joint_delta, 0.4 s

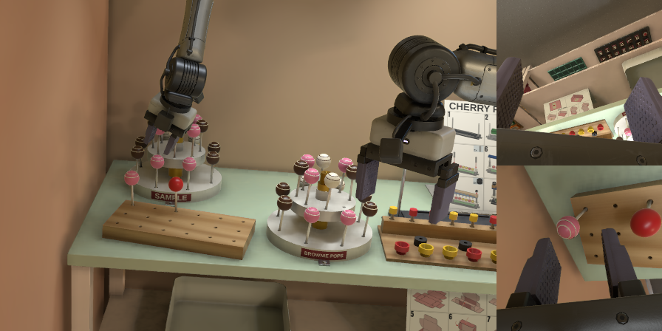R joints 29 75 -92 86 38 -43 29, 247 -616 188, 0 -38 -93, -37 86 -35, 40. L joints 49 18 -58 80 49 -96 48, 561 100 366, 0 0 -100, 0 -100 0, 94. Torso joints 745. Base. Camera 1417 456 724, -77 -54 -34, -60 80 8

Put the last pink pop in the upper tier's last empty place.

R492406502303579568436500
